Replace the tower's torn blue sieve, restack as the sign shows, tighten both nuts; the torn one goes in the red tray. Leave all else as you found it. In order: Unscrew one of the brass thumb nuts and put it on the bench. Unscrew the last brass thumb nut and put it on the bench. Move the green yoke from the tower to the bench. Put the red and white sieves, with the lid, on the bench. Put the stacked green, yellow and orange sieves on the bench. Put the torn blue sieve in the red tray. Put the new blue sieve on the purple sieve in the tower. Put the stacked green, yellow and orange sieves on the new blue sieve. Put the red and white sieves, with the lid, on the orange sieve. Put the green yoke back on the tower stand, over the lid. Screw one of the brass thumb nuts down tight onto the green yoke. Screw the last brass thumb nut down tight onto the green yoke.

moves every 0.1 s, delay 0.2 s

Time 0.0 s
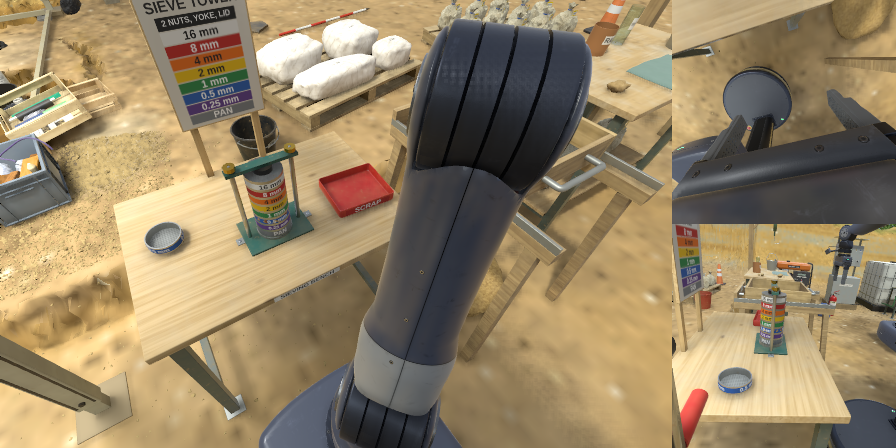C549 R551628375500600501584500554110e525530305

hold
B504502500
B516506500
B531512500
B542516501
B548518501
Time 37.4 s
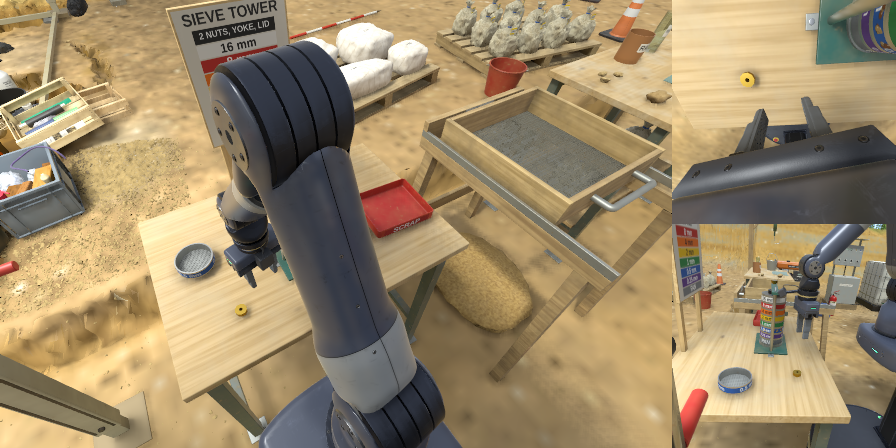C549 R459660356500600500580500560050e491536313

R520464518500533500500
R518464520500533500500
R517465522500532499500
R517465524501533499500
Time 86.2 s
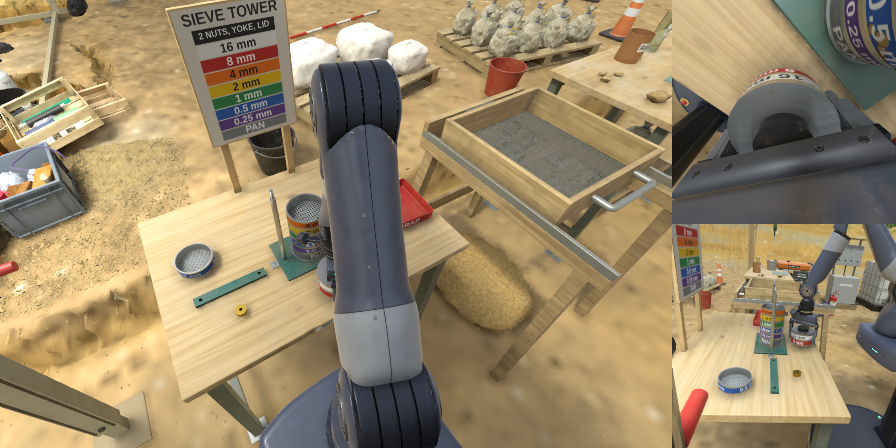C549 R499691368500600500499500600102e504552342

hold
hold
R500502500500500500510
hold
hold
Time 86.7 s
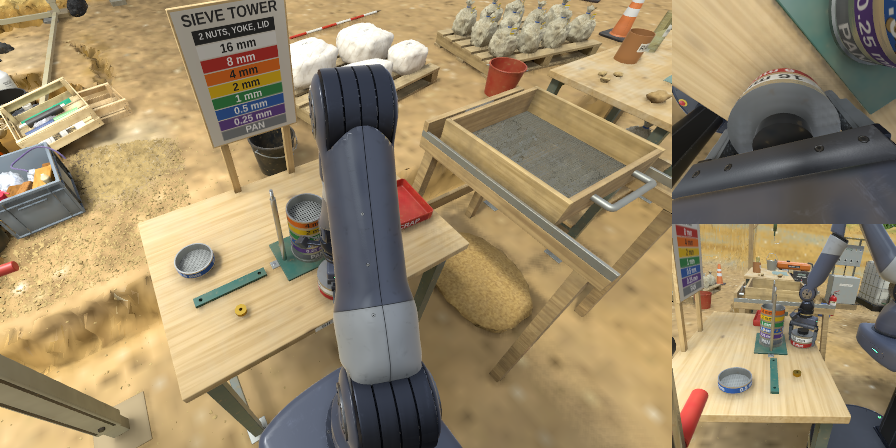C549 R499692368500600500499500600102e504553343

hold
hold
hold
R500482499
R500465499
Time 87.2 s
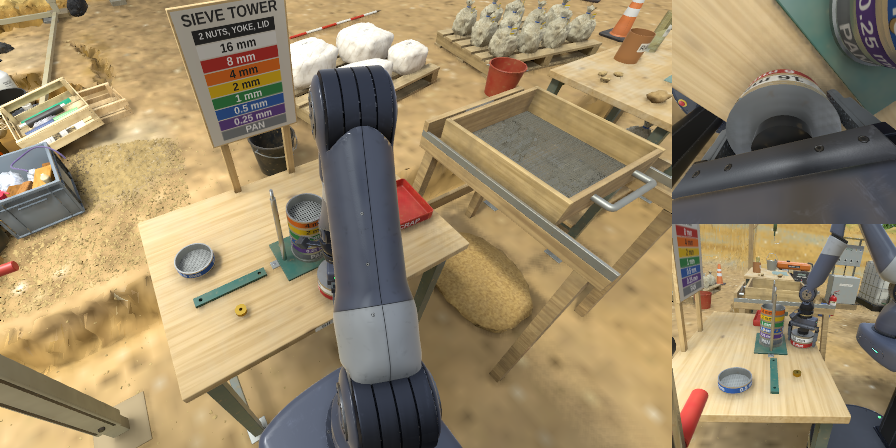C549 R499693368500600500499500600110e504553343

R501455499
R500450500
R498449503
R496449507
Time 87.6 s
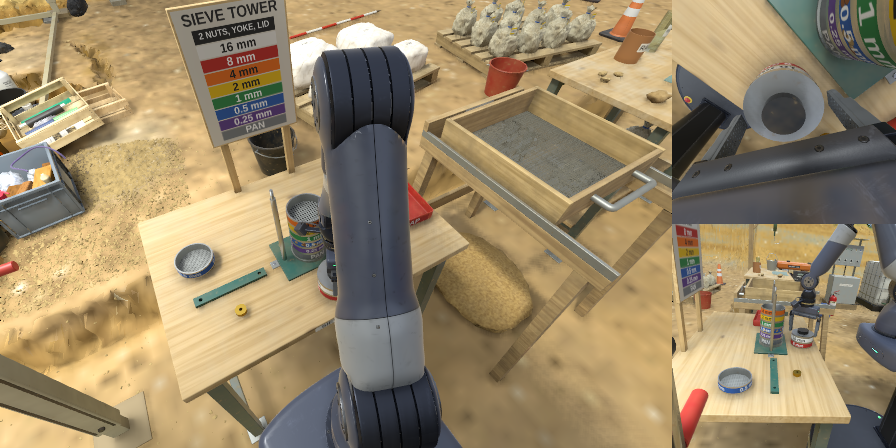C549 R499674368500600500499500600110e507541329

R495451508
R494450509
R493451510
R491454513
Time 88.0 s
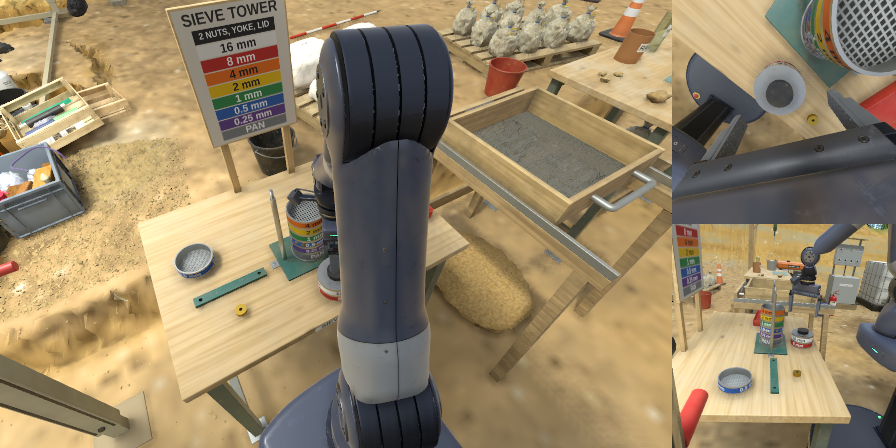C549 R497652372500600500499500600110e509533313

R484473525
R477495536
R474512540
R474517540
